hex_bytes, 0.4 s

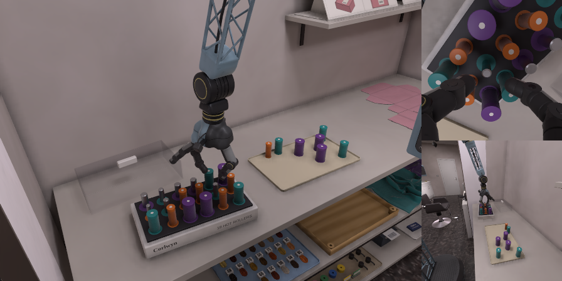R -26 586 796, -6 100 3, -87 -7 49, 37, tips 0 -34 175, 30 123 158, 0 27 177, -30 124 158. Camera 750, -3 52 86, 100 5 0

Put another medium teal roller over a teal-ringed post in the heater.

36971B82C7FB7FC83DBA98007EA80280080F7F780084180E8008187EA
